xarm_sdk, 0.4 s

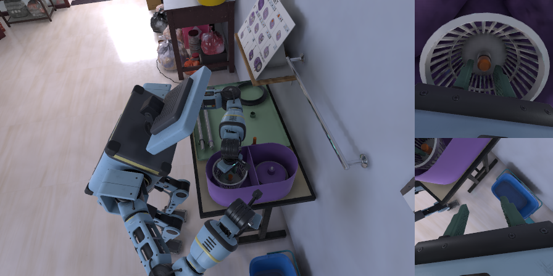R 524 -257 967, 12 35 -93, 95 -32 0, 60. L 435 1 839, -1 -1 -100, -65 -76 1, 38. Base. Camera 511 -683 1959, -15 62 -77, 99 14 -7
right.set_servo_cartesian([524.0, -257.2, 967.0, -179.8, -21.7, 71.2])
right.set_gripper_position(465)
left.set_servo_cartesian([435.1, 1.1, 839.0, 179.4, 0.1, -40.4])
left.set_gripper_position(294)
base.move(0.0, 0.0, 0.0)

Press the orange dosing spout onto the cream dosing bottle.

right.set_servo_cartesian([523.4, -257.0, 967.1, -179.8, -21.7, 71.2])
left.set_servo_cartesian([431.0, 28.8, 923.4, 179.4, 0.2, -40.4])
base.move(-0.1, 0.0, 0.0)
